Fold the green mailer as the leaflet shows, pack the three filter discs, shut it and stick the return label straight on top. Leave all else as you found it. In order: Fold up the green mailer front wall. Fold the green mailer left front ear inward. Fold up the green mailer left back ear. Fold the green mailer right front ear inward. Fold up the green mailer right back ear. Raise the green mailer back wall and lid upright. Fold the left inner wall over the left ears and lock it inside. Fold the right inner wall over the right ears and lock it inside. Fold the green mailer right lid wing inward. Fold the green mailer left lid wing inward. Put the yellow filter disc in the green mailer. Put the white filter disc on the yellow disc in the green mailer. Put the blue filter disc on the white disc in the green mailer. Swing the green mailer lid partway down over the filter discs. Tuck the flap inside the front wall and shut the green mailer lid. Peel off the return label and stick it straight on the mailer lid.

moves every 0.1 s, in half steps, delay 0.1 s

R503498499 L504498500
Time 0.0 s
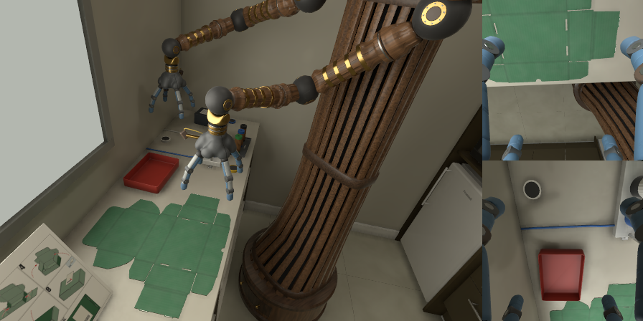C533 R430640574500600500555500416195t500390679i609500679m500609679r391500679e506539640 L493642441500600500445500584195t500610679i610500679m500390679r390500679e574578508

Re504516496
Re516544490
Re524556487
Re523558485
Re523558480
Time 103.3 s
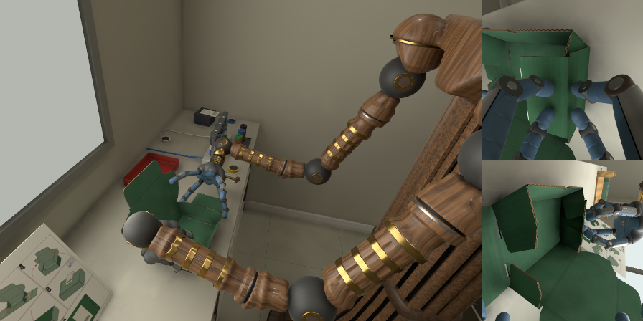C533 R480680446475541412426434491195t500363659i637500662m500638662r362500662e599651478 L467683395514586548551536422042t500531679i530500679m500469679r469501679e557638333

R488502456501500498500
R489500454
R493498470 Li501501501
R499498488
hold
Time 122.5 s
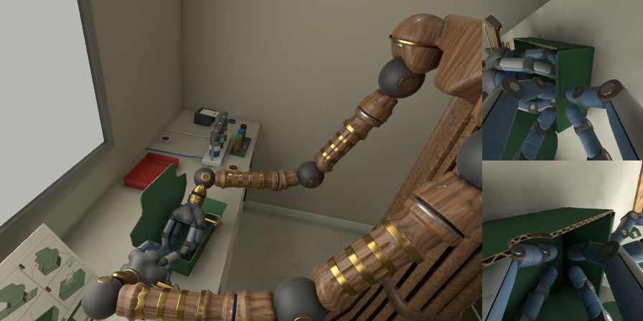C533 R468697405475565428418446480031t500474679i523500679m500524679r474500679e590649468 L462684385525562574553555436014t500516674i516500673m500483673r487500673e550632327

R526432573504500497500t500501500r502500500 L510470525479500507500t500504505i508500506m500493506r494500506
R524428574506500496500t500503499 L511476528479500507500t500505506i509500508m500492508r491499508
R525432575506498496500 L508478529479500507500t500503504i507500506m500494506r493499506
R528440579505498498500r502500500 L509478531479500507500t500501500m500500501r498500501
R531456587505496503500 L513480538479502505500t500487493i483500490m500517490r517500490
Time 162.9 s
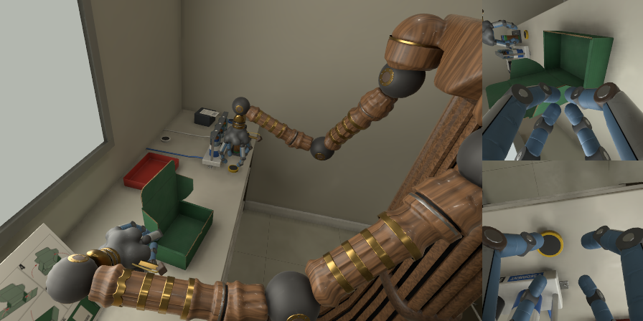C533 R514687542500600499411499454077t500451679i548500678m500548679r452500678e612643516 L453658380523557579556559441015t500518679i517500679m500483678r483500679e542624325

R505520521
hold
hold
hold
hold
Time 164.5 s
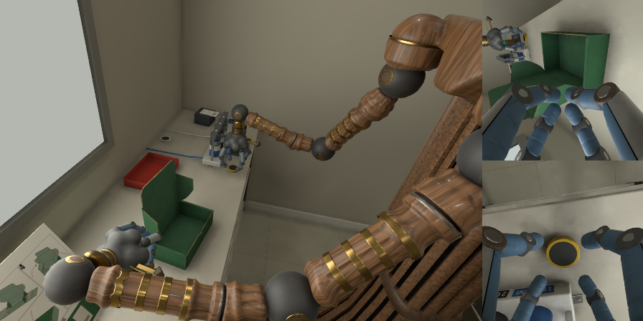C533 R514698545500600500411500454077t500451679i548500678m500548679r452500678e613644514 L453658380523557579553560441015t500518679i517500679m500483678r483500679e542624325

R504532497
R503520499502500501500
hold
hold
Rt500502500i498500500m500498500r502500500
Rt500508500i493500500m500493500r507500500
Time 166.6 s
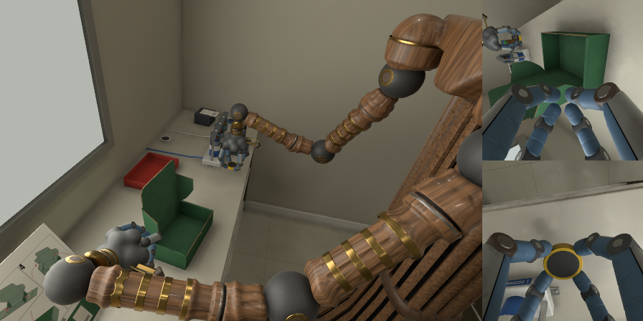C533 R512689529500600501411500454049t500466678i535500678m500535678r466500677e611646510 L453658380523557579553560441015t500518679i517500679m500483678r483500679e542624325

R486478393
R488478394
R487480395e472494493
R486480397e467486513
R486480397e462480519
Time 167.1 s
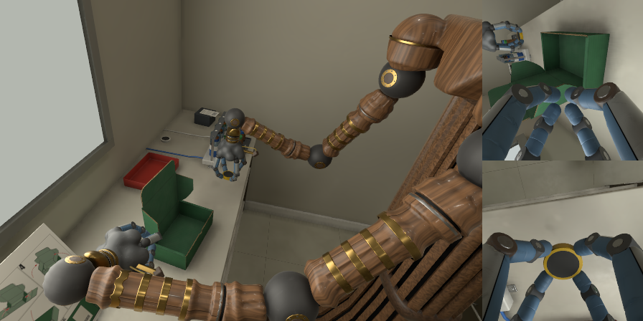C533 R507682497500600501411500454049t500466678i535500678m500535678r466500677e604647504 L453658380523557579553560441015t500518679i517500679m500483678r483500679e542624325

R484478396e454478515
R482478395e448478506
R482480395e444480497
R480482396t500508497m501487494r511500496e442482487
R477484397e438482476
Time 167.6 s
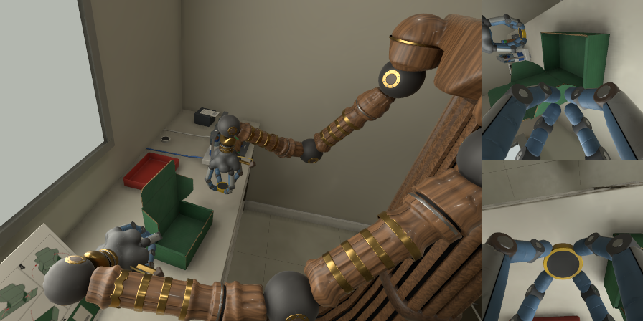C533 R502677472500600501411501454049t500466678i535500678m500535678r466500677e594643505 L453658380523557579553560441015t500518679i517500679m500483678r483500679e542624325

R472484399e435478470
R466486401e431472468
R456490405
R446496411
R433504424
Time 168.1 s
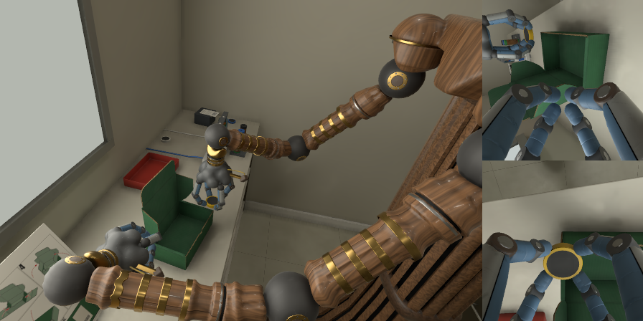C533 R491674441501600501411501454049t500466678i535500678m500534678r466499678e572634494 L453658380523557579553560441015t500518679i517500679m500483678r483500679e542624325

R422510437
R413514446
R417514452
R449508473
R483500494 L504498502
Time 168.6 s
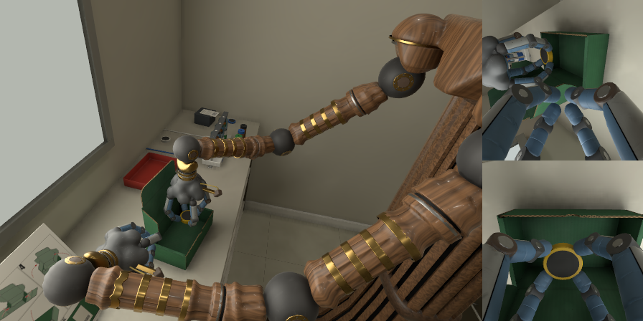C533 R471677426502600501411502454049t500466678i535500678m500534678r466499678e555623484 L453658380523557579553560441015t500518679i517500679m500483678r483500679e542624325

R499498506
hold
hold
hold
R501500503
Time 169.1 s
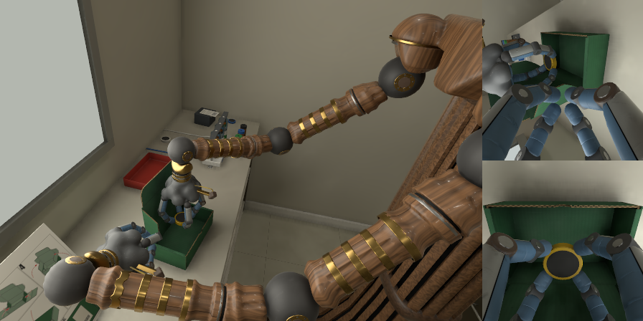C533 R469677425500600500411500454049t500466678i535500678m500534678r466499678e554622483 L453658380523557579553560441015t500518679i517500679m500483678r483500679e542624325

R502500505
hold
hold
hold
R504522502i488499495m501488495
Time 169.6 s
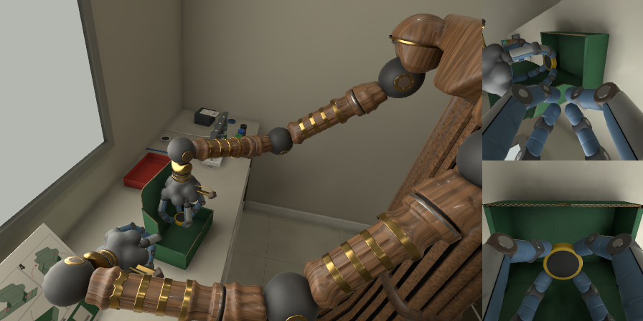C533 R468678425500600500411500454049t500466678i535500678m500534678r466499678e555622483 L453658380523557579553560441015t500518679i517500679m500483678r483500679e542624325

R504544502e504504497
R504554502e504506497
R503552504e505506494
R504552502e505506489
R504552502
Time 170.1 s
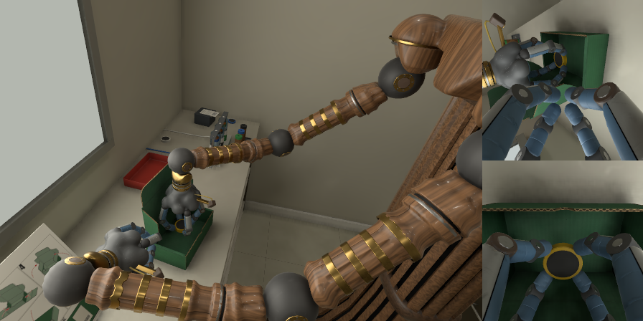C533 R469690426500600500411501454049t500466678i535499678m501534678r466499678e557625482 L453658380523557579553560441015t500518679i517500679m500483678r483500679e542624325

R504552502
R504548502
R504530502
hold
hold
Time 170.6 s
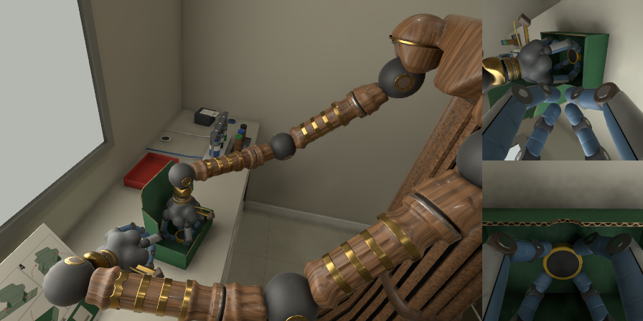C533 R469702425500600500411501454049t500466678i535499678m501534678r466499678e558627480 L453658380523557579553560441015t500518679i517500679m500483678r483500679e542624325

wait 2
R502496501
hold
R504496502
R504496502
hold
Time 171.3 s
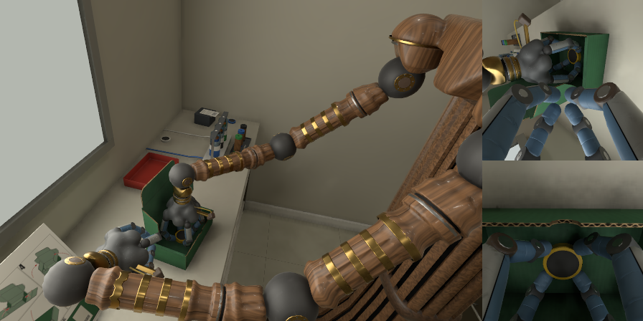C533 R469701425500600500411500454049t500466678i535499678m501534678r466499678e558627480 L453658380523557579553560441015t500518679i517500679m500483678r483500679e542624325

hold
Rt500505498i494500498m501494498r505500498
Rt500499500i499500500m500499500r501500500
Ri501500500m500501500r499500500
Rt500498500i501500500m500501500r498500500
Rt500498500i502500500m500502500r498500500
Rt500497500i503500500m500503500r497500500
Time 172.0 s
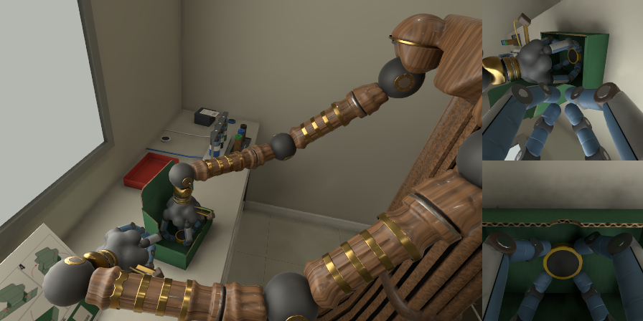C533 R469701425500600500411500454053t500464678i537499678m501536678r464499678e558627480 L453658380523557579553560441015t500518679i517500679m500483678r483500679e542624325

Rt500494500i506500500m500506500r494500500
Rm500506500
Rt500496500i504501500r495501500
Rr497501501
R504492502
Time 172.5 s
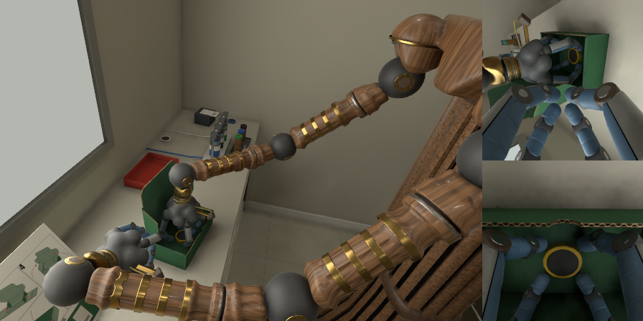C533 R469701425500600500411500454066t500457678i543500678m501543678r458500678e558627480 L453658380523557579553560441015t500518679i517500679m500483678r483500679e542624325

R504482502
R503454504
R503418504
R522404511499502502500e497492525
R551416523500502504500e522512537
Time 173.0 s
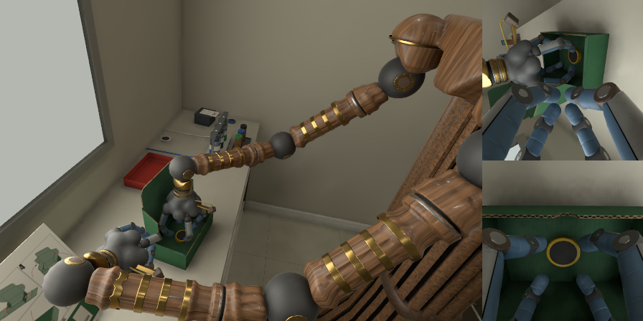C533 R469688426499600500411499454067t500457678i543500678m501543678r456500679e558626484 L453658380523557579553560441015t500518679i517500679m500483678r483500679e542624325

R574438539502502505500
R585460553504504506500
R581472567504504506500
R569476581504504506500
R557478593504504504500e567528540
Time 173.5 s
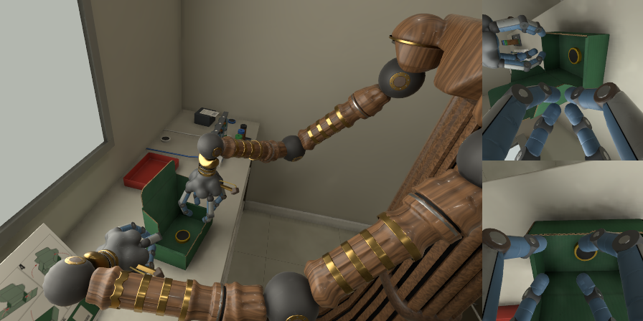C533 R488675439492600502410493457067t500457678i543500678m501543678r456500679e578638495 L453658380523557579553560441015t500518679i517500679m500483678r483500679e542624325

R544482600504502504500e560520541
R531486604504502504500e553516537
R520490608503504504500e546510534
R510494610503504504500e537504534
R499498611504502504500e528498534
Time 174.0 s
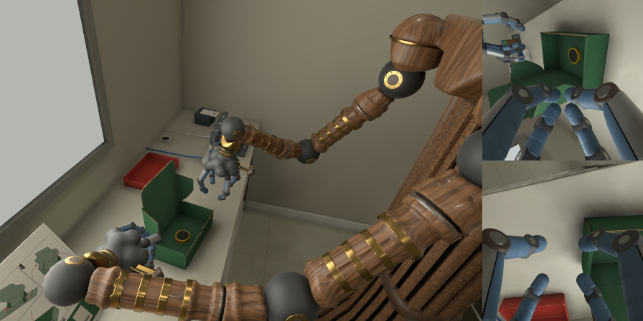C533 R497671467486599504409489459067t500457678i543500678m501543678r456500679e595643505 L453658380523557579553560441015t500518679i517500679m500483678r483500679e542624325

R491502609503502504500e521494535
R485504607503502504500e514488536
R483506607503502504500e511486537
R483506607504504504500e509486536
R488502583503502504500
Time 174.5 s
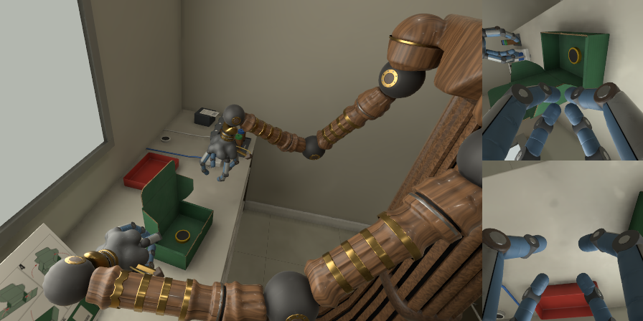C533 R493672496482598507409486460067t500457678i543500678m501543678r456500679e601641514 L453658380523557579553560441015t500518679i517500679m500483678r483500679e542624325

R495500538501500503500
hold
hold
hold
R503498499
